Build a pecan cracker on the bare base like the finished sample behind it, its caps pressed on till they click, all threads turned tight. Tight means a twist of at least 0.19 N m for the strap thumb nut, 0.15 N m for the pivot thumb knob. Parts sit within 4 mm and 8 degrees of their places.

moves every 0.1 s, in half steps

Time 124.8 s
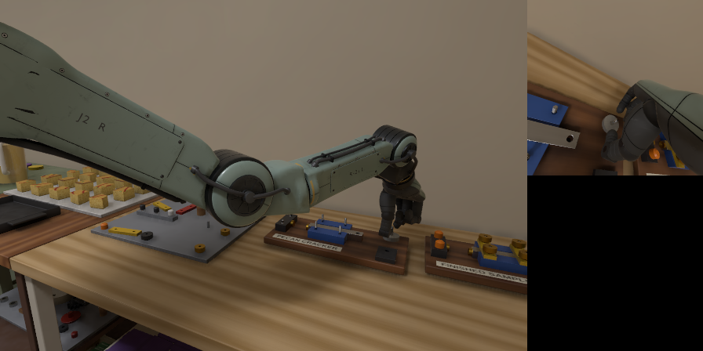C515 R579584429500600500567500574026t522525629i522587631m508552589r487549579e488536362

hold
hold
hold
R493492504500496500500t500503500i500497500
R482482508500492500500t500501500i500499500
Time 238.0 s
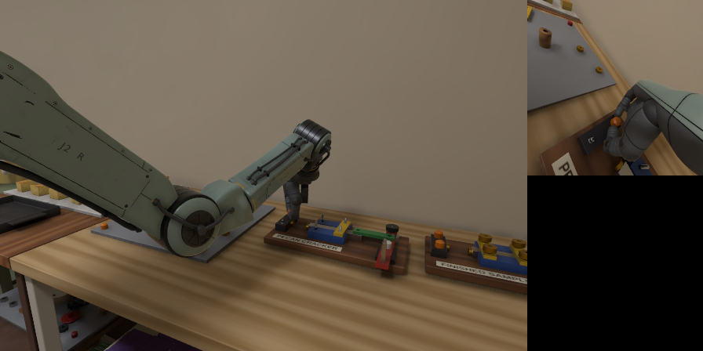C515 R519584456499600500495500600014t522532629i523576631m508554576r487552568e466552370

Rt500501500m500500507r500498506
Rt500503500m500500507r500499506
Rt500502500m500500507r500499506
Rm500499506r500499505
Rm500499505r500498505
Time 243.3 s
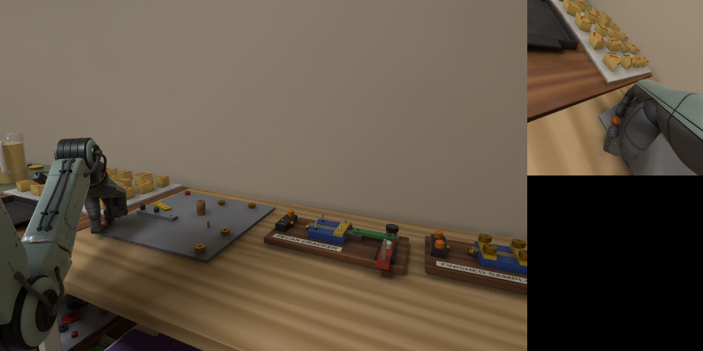C515 R392592451500600500496500600014t522533629i523580631m508552589r487548579e409579348

Rt500505500i501495500
Ri501495500
Ri501495500
Ri500495500
Rt500501500i500495500
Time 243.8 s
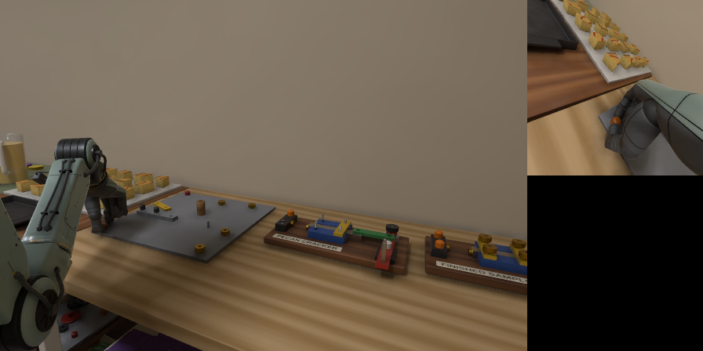C515 R392592451500600500496500600005t522538629i524572631m508552589r487548579e409579348

Rt500499499i500499499
Rt501502498i501497498m500500498r500500498
Rt501506497i501495497m500500496r500500496
hold
Rt500507498i501493497m500500496r500500496
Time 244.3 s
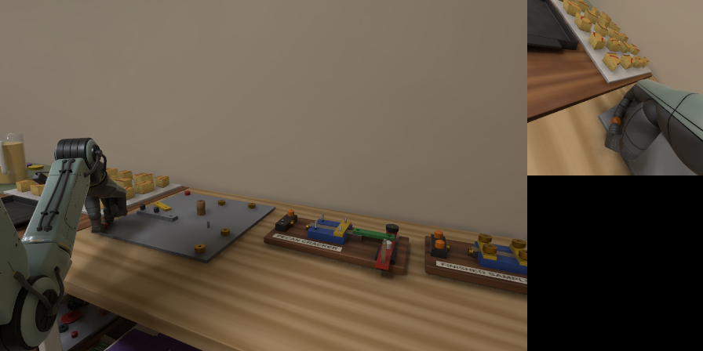C515 R392592451500600500496500600004t523539628i524571630m508552585r487548576e409579348

Rm500500496r500500497
Rm500500496r500500497
Rm500500496r500501497
hold
R500494500m500500496r500501497
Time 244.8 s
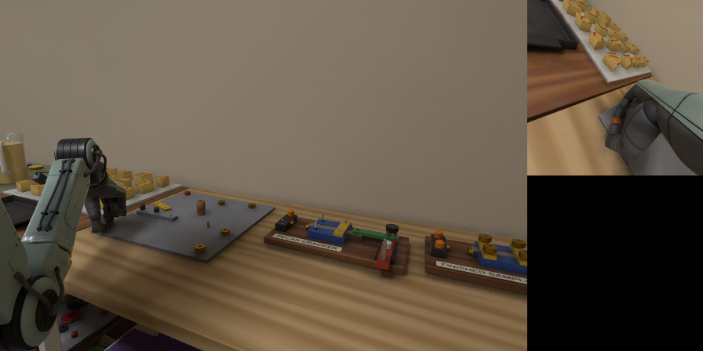C515 R392592451500600500496500600004t522539628i524570630m508552579r487549571e409579348

R501484499
R510470498m500501498r500501498
R525456499
R548450498m500502499r500502498
R573452497
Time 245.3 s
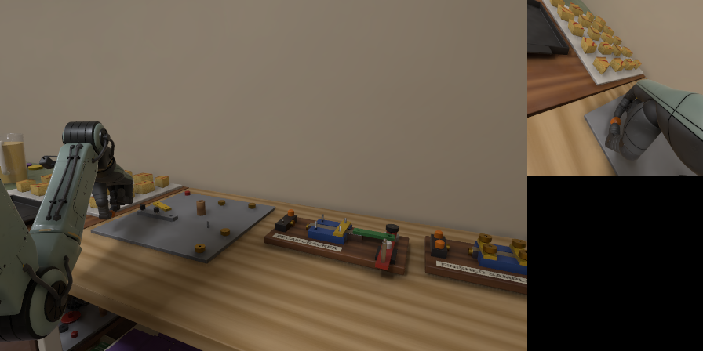C515 R400582451499600500496500600005t522539628i524570630m508554576r487551568e410578353

R592464495
R600478495499500499500
R603490495
R603498495
R603500495
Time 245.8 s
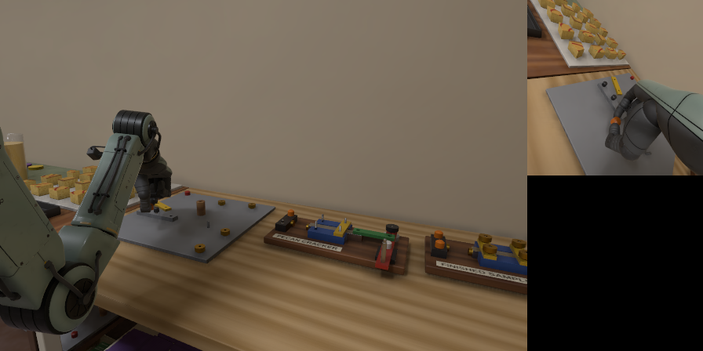C515 R428578449500600500495500600005t522539628i524570630m508555576r487552567e419577356

R603500495
R603500495
R603500495
R603500495
R603500495
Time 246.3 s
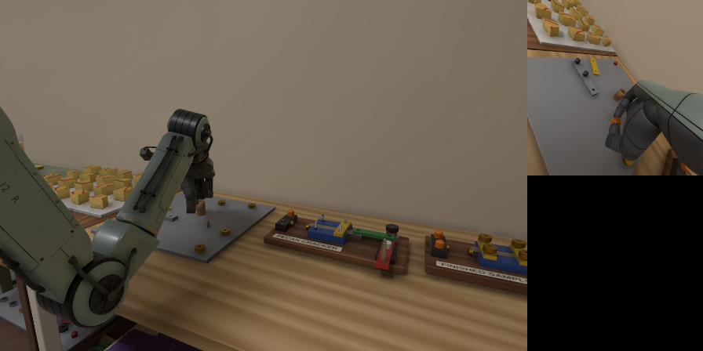C515 R454577448499600500495500600005t522539628i524570630m508555576r487552567e431574358

R604500493
R606500495
R605500496
R603500495
R603498495
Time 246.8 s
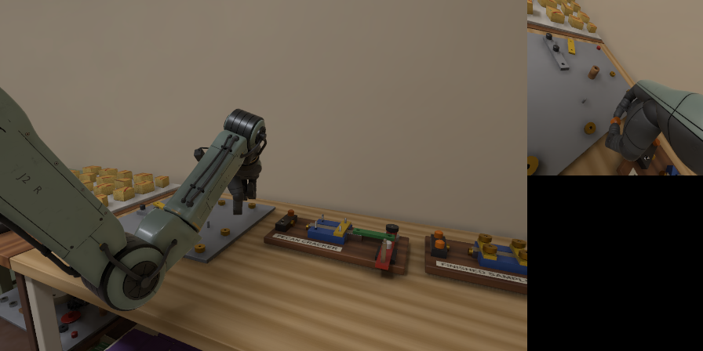C515 R486578446499600500495500600005t522539628i524570630m508555576r487552567e445569361

R603498495
R600500495
R595500495
R578500496
R555500497
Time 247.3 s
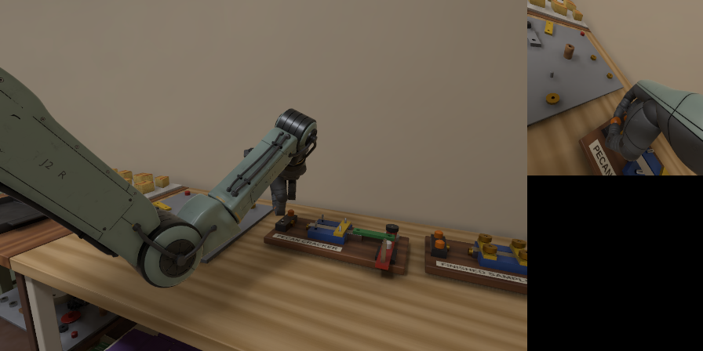C515 R511578444499600500495500600005t522539628i524570630m508555576r487552567e460561363

R530504498
R510508498
R500512500
R499510501
R500506500
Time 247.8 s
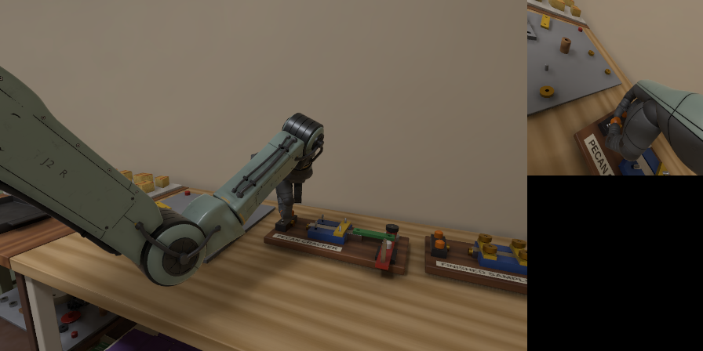C515 R513580444500600500496500600005t522539628i524570630m508555576r487552567e462560363

hold
hold
hold
R499504499500500497500
R499512499501500493500
R497516500
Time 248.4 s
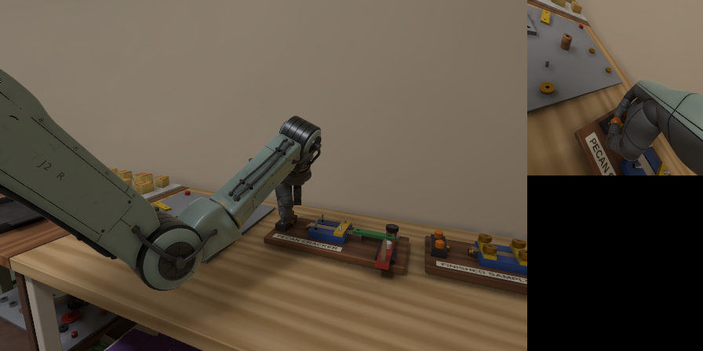C515 R513582444503600500496500600005t522539628i524570630m508555576r487552567e460561362

R499516501500500497500
R500512500
R500510500
hold
hold
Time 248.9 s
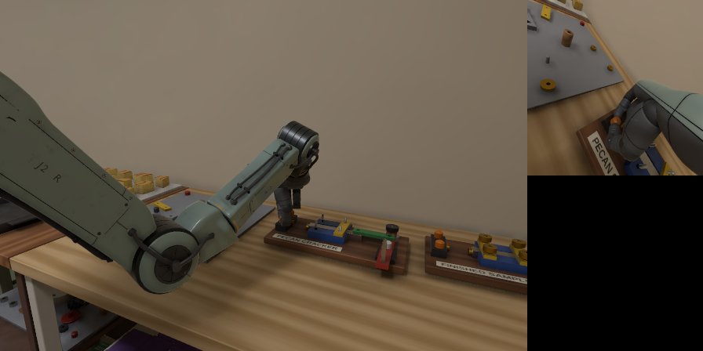C515 R513584444504600500496500600005t522539628i524570630m508555576r487552567e459562362

Rt501505499i501495498
Rt500502499i500498499
Rt500499500i500501500
hold
Rt500499500i500501500
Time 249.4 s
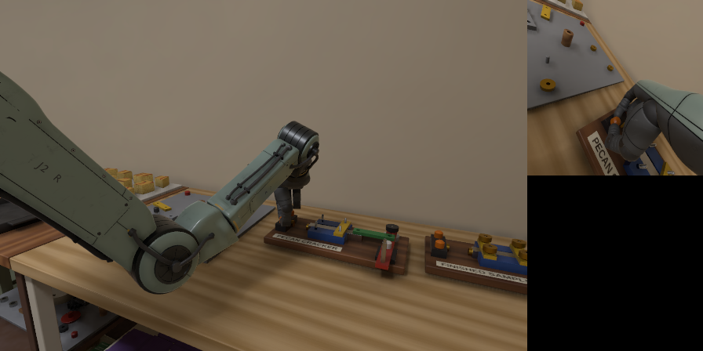C515 R513584444504600500496500600007t522537628i524572630m508555576r487552567e459562362

Rt500499500i500501500
Rt500497500i500503500
Rt500496501i500504500
Rt500497500m500500501r500499501
Rt499500500i499503500m500499506r500498506
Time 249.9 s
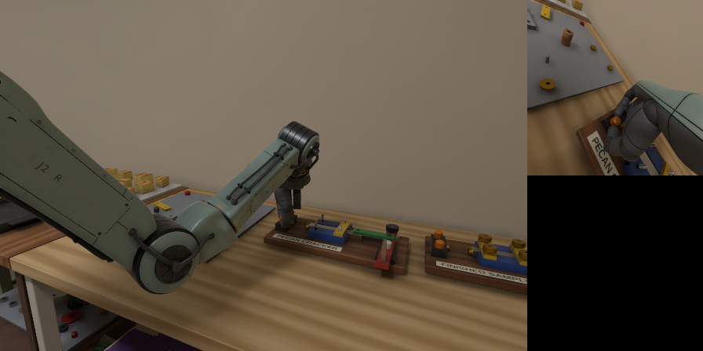C515 R513584444504600500496500600013t522533629i524576630m508555576r487552567e459562362

Rt500502500m500498509r500497508
Rm500498509r500497508
Rm500500507r500499506
Rr500500504
Rm500500503
R500498500
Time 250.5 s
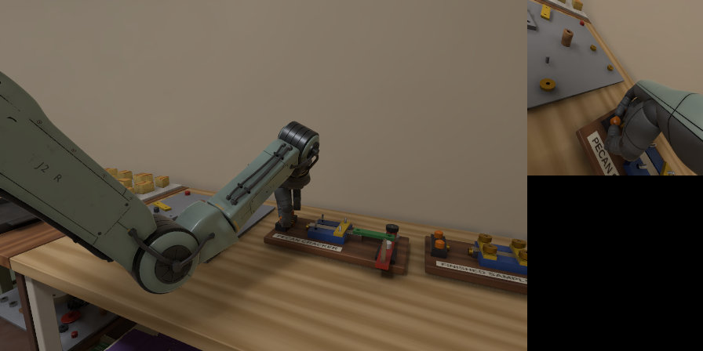C515 R513584444504600500496500600011t522535629i523578630m508553589r487548579e459562362

R500490500r500500501
R499478499
R499472499
R500470500
R501474501
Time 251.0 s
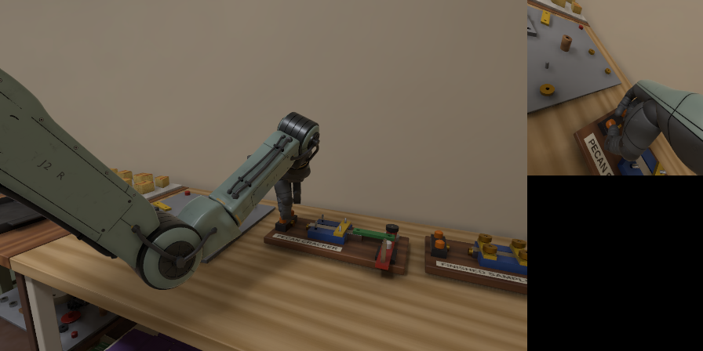C515 R513579444504600500496500600011t522535629i523578630m508552589r487548580e460561363

R500482500
hold
hold
hold
Rt500499502i499502503
Rt501492510i498511512
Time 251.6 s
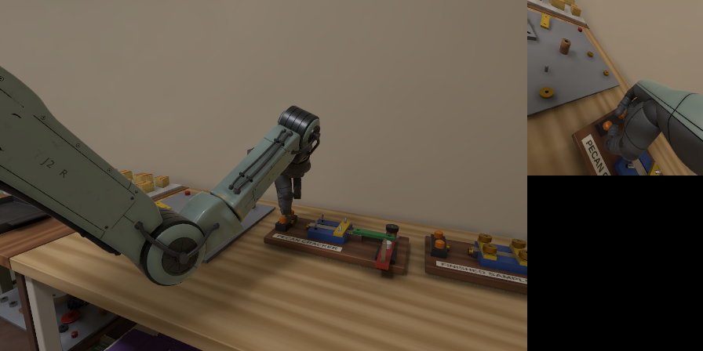C515 R513576444504600500496500600012t522535629i523578631m508552589r487548580e461560363

Rt500475519i496528519
Rt499464517i497537514
Rt497464508i499531504
Rt498477500i501514499
Ri501506498
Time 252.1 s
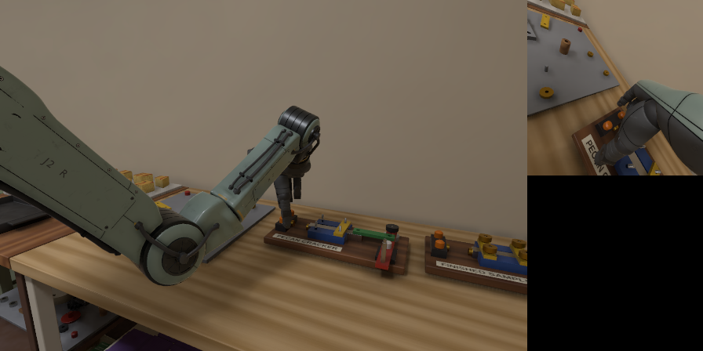C515 R513576444504600500496500600078t520491648i519622649m508552589r487548580e461560363

Rt499496499
hold
R496498502t499503501i499497500
R490494505501498499500t500507501i500497500
R475490512501494499500t500510501
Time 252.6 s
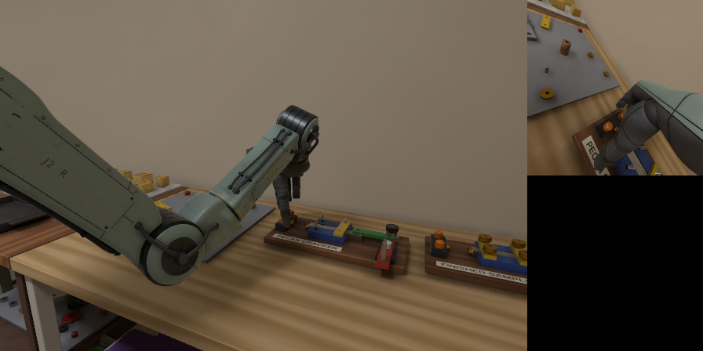C515 R512576444504600500495500600074t520491648i520614651m508552589r487548580e461560364

R453488524500490500500t500504500
R432490535499486501500t500503500
R415496544500482500500
R407498547500480500500t500503501i500506499
R404500547500478500500t500507501i500502500m500500497r500500498
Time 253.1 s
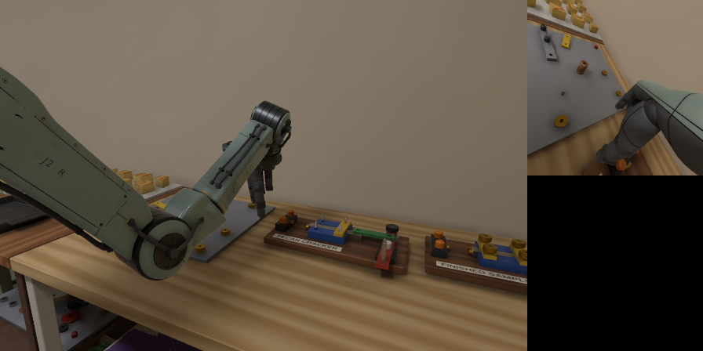C515 R493574454504600501481500598067t520497649i520613652m508552589r487548580e454561369

R405500549500480500500t499500500i500505498m499500500r500500501
R405500549500480500500t500498499i500501499r500500501
R405500549500480503500m500500502r500500501
R405500549500480503500i499504498
R405498549501480501500t500499500i499505498
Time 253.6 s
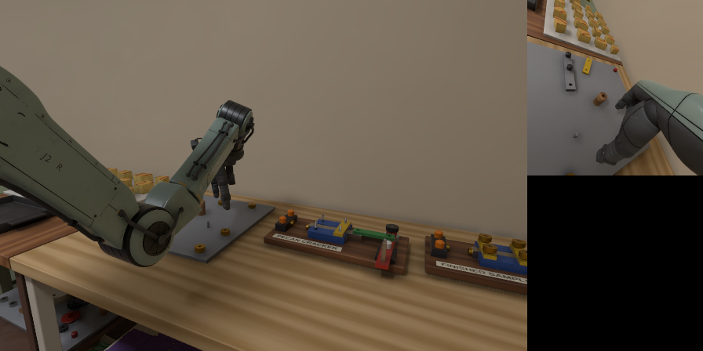C515 R467574468504600501462501593066t520498649i520612652m508552590r487548580e444560377

R405498549501480501500
R407500547500480503500t500503501i500506499m500500499
R407500547500480503500t500509501i500501500m500500497r500500497
R407500547500480503500t500513501i500495501m500499496r500500496
R405500549500480503500t500511501i500492502m500500496
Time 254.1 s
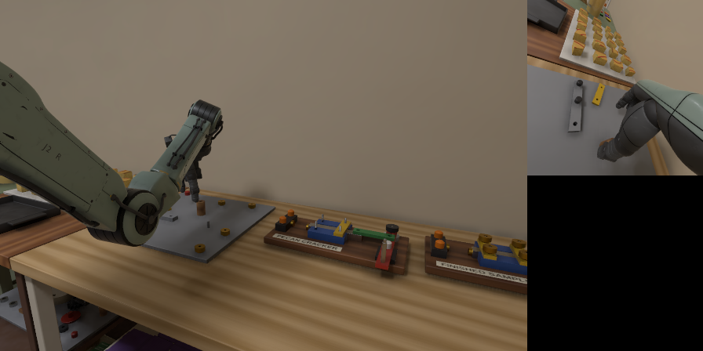C515 R440574482502600501445500583058t520505650i519612652m508552587r487548577e435556386

R408500549500480503500t500492499i500506498m500500503r500500502
R412504544499480501500i500508498
R426512538500484503500r500500503
R447520527501490501500i500505498
R471528514501494501500i500504498
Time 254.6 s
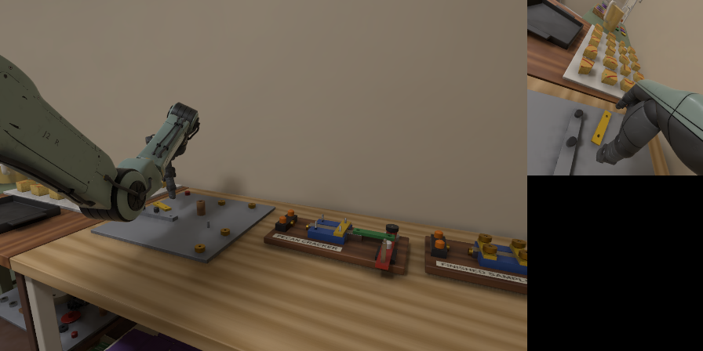C515 R419577493501600500432501573065t519498649i520612652m508552590r487548580e427549395

R490534505i500504498
R499532501t500503501i500506499m500500499
R500522500t500508501i500501500m500500497r500500497
R500512500t500513501i500495501m500499496r500500496
Rt500511501m500500496
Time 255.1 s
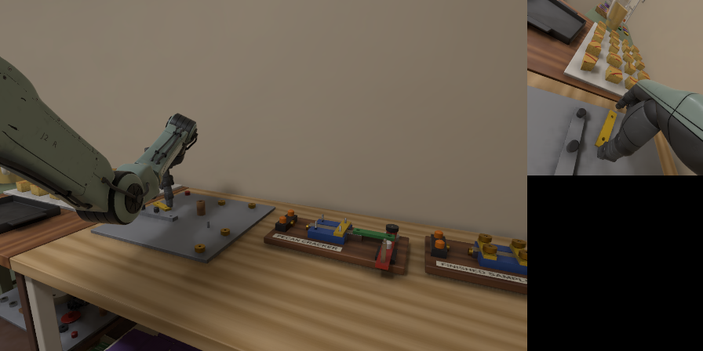C515 R417584494500600500431500573057t520505650i520611652m508552587r487548577e427550394

R500500500499500501500i500495501m500500496r500500496
Rt500488498i500510497m500501504r500500504
R501500499500500500500t500486498i500509497
R501502499r500500504
R500508500i500505498
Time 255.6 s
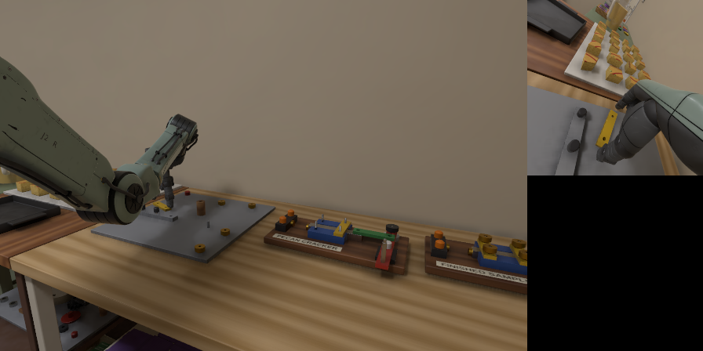C515 R417584494500600500431500573065t520498648i520612652m508552589r487548580e427550394

R500512500t500499500i500505498
R500514500i500505498
R500512500t500504501i500507499
R499510499t500509502i500501500m500500497r500500497
R499506499t500513501i500494501m500499496r500500496
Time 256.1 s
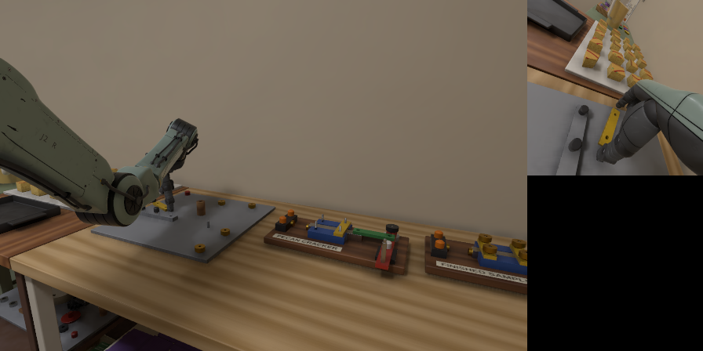C515 R417587494500600500431500573064t520501649i520615651m508553589r487548579e427551393

Rm500500496
Rm500500496r500500496
Rt500507500m500500496
Rt500505500i500498500m500500496r500500497
Rt500503500i500500499m500500496r500501497
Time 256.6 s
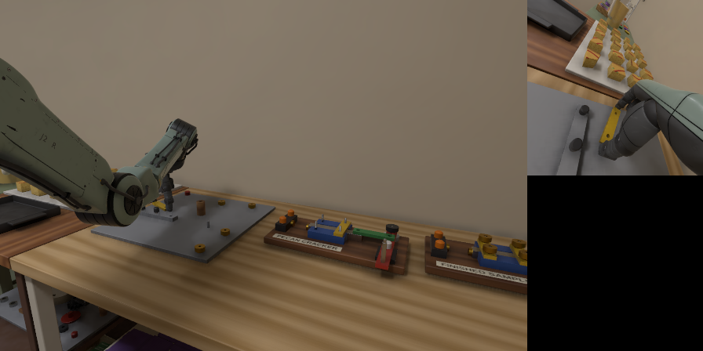C515 R417587494500600500431500573056t520507649i520611652m508552582r487548573e426551393

Rt500502500m500500496r500501497
Rr500501497
Ri500498500m500501498r500501498
Rr500502499
Rm500501500r500501500
Ri500499500m500500501r500500501
hold
Rm500500501
Rm500500501r500500501
hold
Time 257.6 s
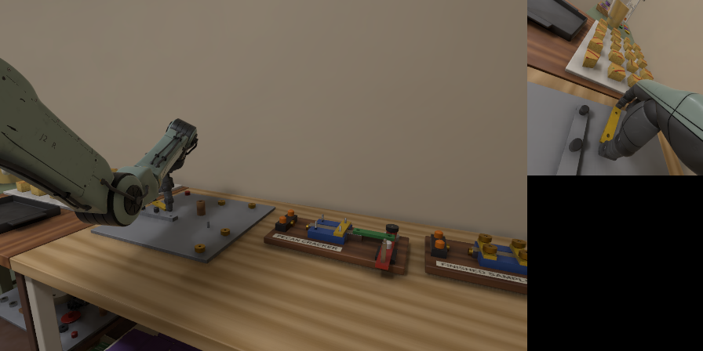C515 R417587494500600500431500573057t520507649i520611651m508553579r487551571e426551394

Rm500500501
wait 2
Rt500501500i500499500
Rt500499500i500499500
Ri500501500
Rt500499500
Rt500498500i500502500
hold
Rt500497500
Ri500499500
Ri500498500
Rt500498500i500498500
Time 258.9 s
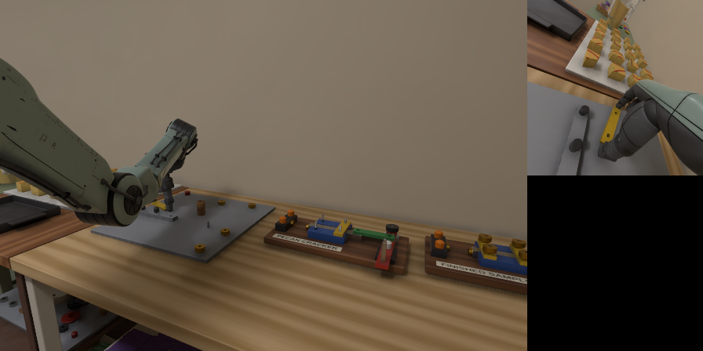C515 R417587494500600500431500573060t519504649i520613651m508553580r487551571e426551394

hold
Ri500499500
hold
R501500499
R501494499
R500486500
R501482501t500501500
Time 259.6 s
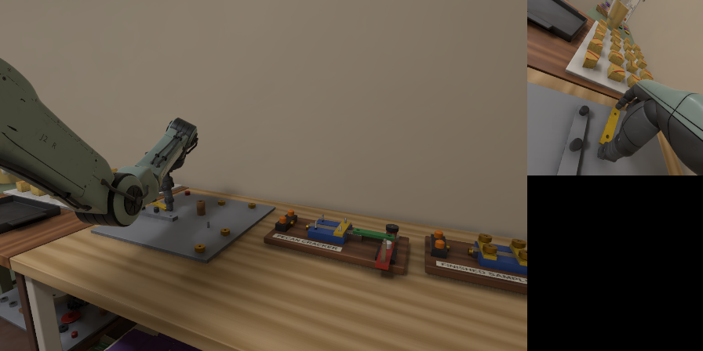C515 R417586494500600500431500573060t519503649i520611651m508553580r487551571e427551394

R501484501t500496500i500502500m500499504r500499504
R500488500t500495499i500503499m500499506r500499506
Rm500500507r500499506
R500498500t500497499i499502499m500500505r500499505
Rm500500504
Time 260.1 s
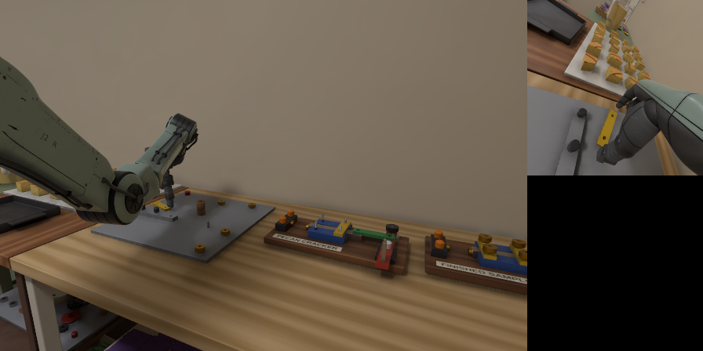C515 R417583494500600500431500573066t519498649i520614650m508553587r487549578e427550394

Ri500501500
hold
R500498500
R500494500
R500492500
R500490500
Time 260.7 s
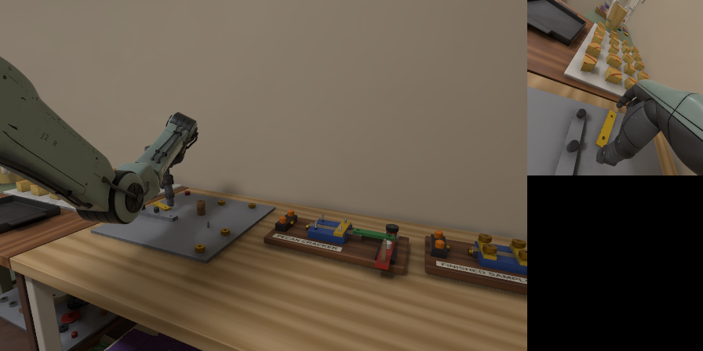C515 R417582494500600500431500573068t519497648i520615650m508552589r487548579e427550394

hold
hold
R500504500
R500508500
R500510500
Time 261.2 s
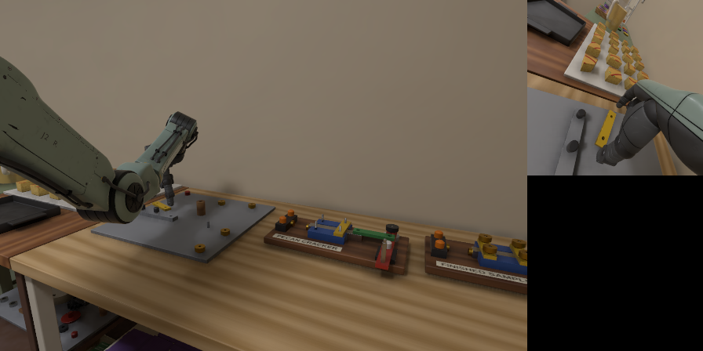C515 R417582494500600500431500573068t519497648i520615650m508552589r487548579e427550394

R500510500
R500506500
hold
hold
R500504500
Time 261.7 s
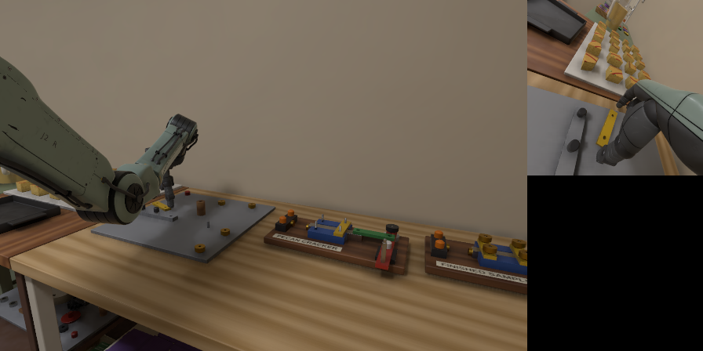C515 R417584494500600500431500573068t519497648i520615650m508552589r487548579e427550394

R499510501500498500500
R497514500
R497514500
R500512500
R500508500
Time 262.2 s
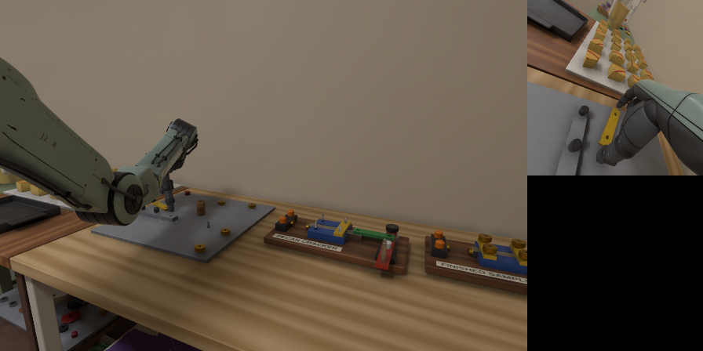C515 R417587494500600500431500572068t519497648i520615650m508552589r487548579e427551394

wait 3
Rt500505500i500496500
Rt500507500i500494500
Rt500507500i500494500
Rt500507500i500494500
R500502500t500507500i500494500
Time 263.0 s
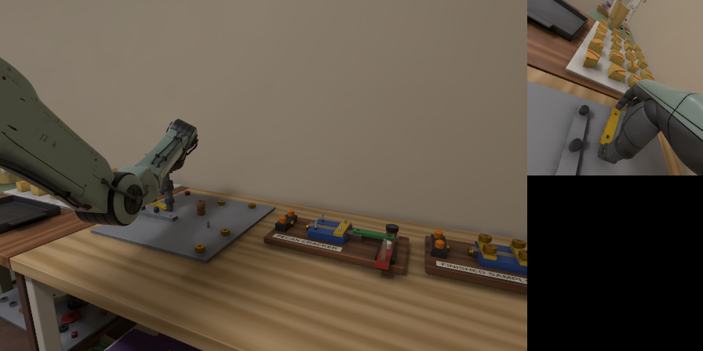C515 R417587494500600500431500572057t519504648i520607650m508552589r487548579e426551394

Rt500503500i500498500
Rt500506501i500495501m500500498r500500499
Rt500507501i500494501m500500496r500500496
Rt500508501i500493501
Rm500500496r500500496
Rm500500496r500500497
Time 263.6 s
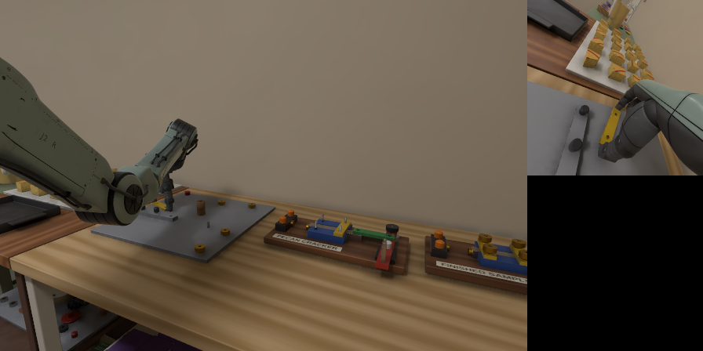C515 R417587494500600500431500572056t519505649i519607650m508552584r487549574e426551394

Rm500500496r500501497
hold
R503502500
R507502498
R514502494
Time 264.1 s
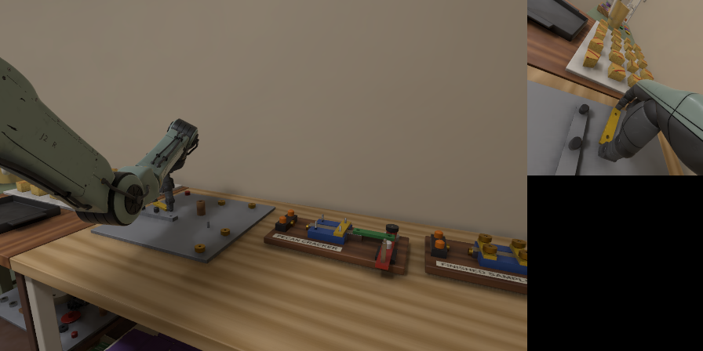C515 R418587494500600500431500572056t519505649i519607650m508552581r487550572e427551394

R522502491
R531504490
R535504489
R535504489
R532504489500502500500
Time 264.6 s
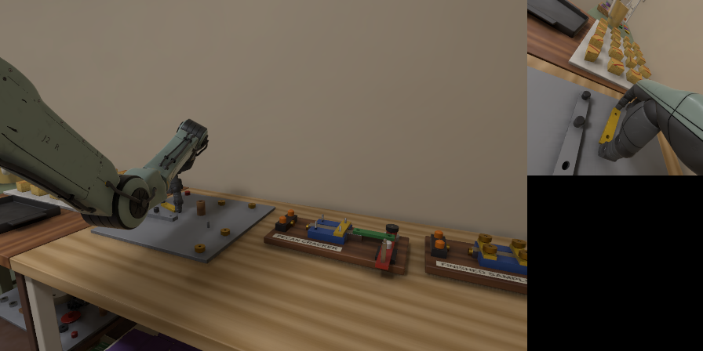C515 R426587491500600500431500572056t519506649i519608650m508552581r487550572e430552392

R527504492
R518504495
R511504497
hold
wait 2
R500500500
